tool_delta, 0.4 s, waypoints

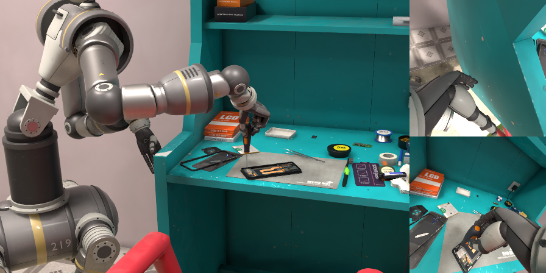R 101 539 1540, -14 97 19, 77 -1 63, 12, tips 13 26 104, 21 53 106, 5 47 104, -8 37 47, -19 35 42. L -156 679 1697, 25 41 -88, -31 -83 -47, 81, tips 13 10 103, 18 -89 104, 3 -89 105, -11 -90 102, -24 -88 86. Camera 1407, -1 34 94, 100 3 0

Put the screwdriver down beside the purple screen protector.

R502503501514500442489t500509498i497486495m501502501r500499501l500500500 L500500500499500500500
